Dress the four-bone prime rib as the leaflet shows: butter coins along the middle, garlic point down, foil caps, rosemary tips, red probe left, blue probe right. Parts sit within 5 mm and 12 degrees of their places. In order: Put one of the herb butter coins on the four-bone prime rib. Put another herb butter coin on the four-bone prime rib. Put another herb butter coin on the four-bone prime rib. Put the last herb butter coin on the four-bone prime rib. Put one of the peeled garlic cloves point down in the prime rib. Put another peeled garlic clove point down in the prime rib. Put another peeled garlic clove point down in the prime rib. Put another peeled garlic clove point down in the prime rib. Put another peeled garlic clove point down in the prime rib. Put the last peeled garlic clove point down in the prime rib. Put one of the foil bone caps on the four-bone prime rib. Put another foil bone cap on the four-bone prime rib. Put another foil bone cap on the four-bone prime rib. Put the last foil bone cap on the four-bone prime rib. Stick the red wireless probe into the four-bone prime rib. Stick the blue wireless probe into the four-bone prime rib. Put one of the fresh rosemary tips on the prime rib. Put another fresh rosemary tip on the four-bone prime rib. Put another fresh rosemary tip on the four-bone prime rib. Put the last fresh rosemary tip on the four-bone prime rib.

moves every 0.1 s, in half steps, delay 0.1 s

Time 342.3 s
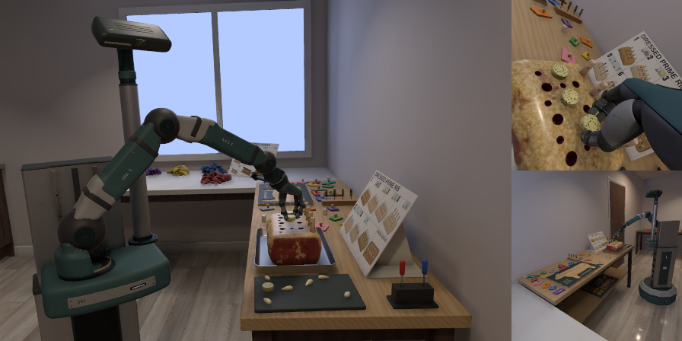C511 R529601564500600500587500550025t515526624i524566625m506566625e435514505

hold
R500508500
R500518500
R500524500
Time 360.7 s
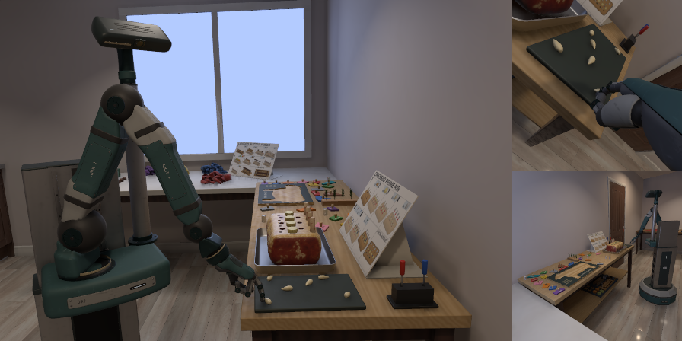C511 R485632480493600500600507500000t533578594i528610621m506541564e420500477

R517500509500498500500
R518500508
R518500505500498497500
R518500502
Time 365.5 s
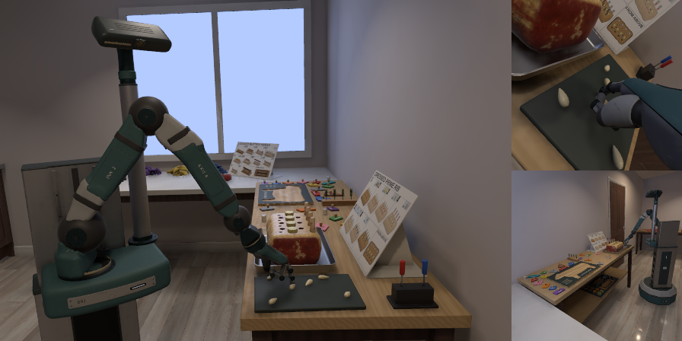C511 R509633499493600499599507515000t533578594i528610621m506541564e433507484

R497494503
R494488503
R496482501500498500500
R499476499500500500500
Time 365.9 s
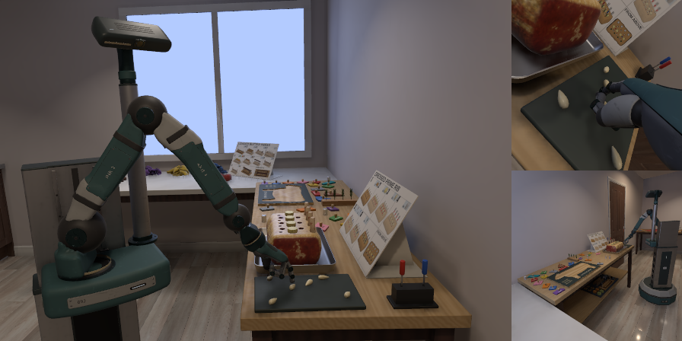C511 R508630500493600499599507515000t533578594i528610621m506541564e431506484

R499464484500504500500
R500458467500508500500
R501470459500508500500
R502490460500508500500
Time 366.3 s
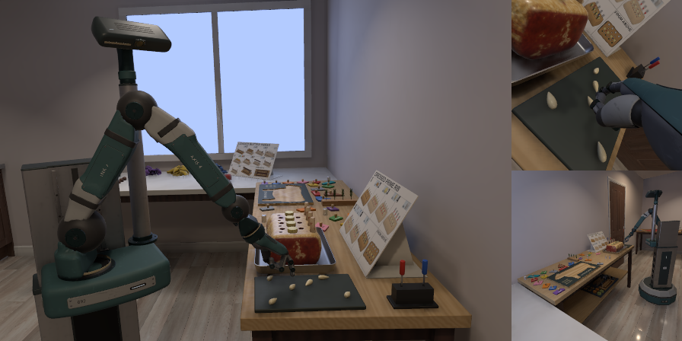C511 R508623494493600499599507511000t533578594i528610621m506541564e426502481

R501500475500506500500
hold
hold
hold
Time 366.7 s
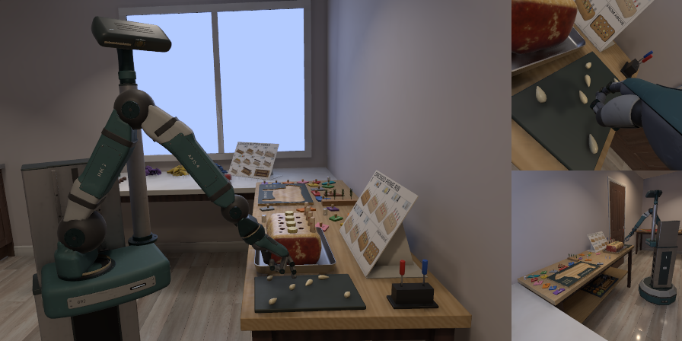C511 R508623491493600500599507508000t533578594i528610621m506541564e425502480

R517500504
R533500510500498500500
R549508515500496500500
R556516517
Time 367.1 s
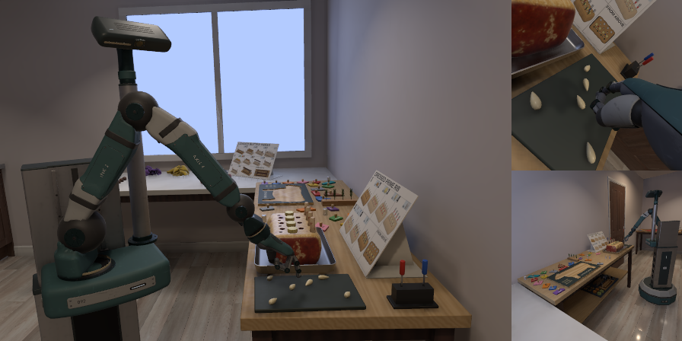C511 R514624493493600499599507510000t533578594i528610621m506541564e430505481

R549520515500498500500
R532522511
R514524506
R504526502
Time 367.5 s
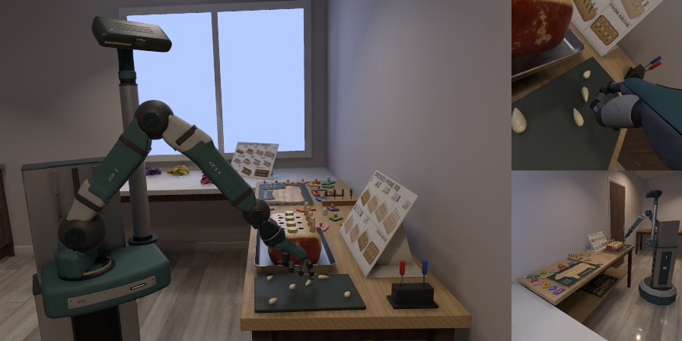C511 R522628495492600499599508511000t533578594i528610621m506541564e437510482

R500524500
R499518501
R496510504
R491504505500498500500
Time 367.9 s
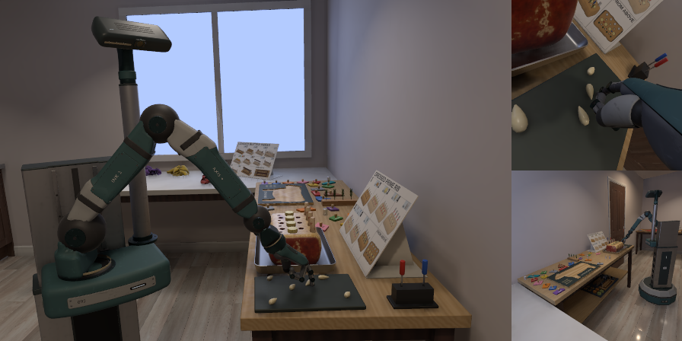C511 R522632496493600499599507511000t533578594i528610621m506541564e439512483

R487500506
R483498508500498500500
R481498509500498500500
R482500510500496500500
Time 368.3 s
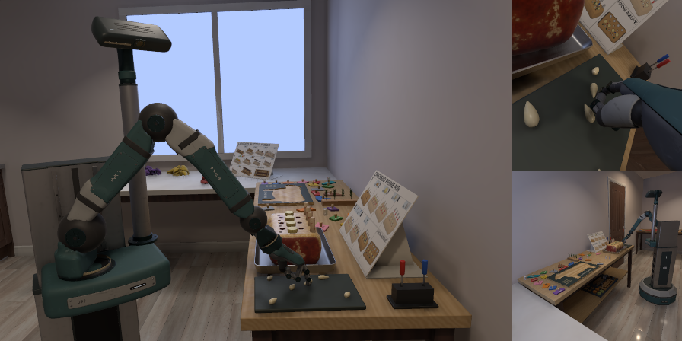C511 R519632497493600499599507512000t533578594i528610621m506541564e438511483

R485500513
R491500517500496500500
R493500520500496500500
R496500520500496500500
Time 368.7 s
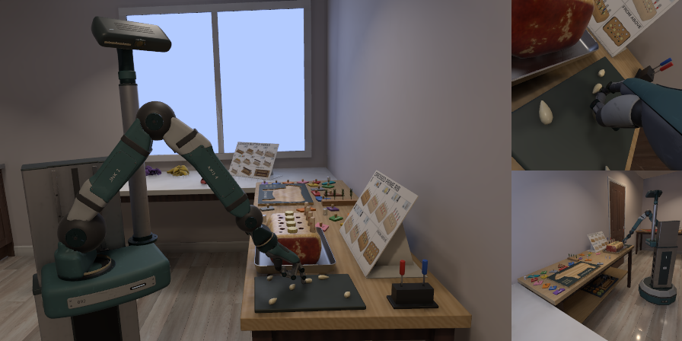C511 R516632500493600499599507515000t533578594i528610621m506541564e437510484

R501500518500496500500
R503500519500496500500
R506500519500496500500
R509500519
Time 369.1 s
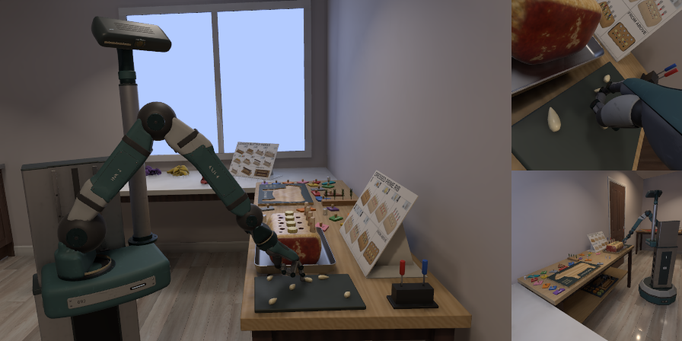C511 R517633505493600498598507518000t533578594i528610621m506541564e437510486

R513500518500498500500
R515500513500498500500
R518498511
R520498507
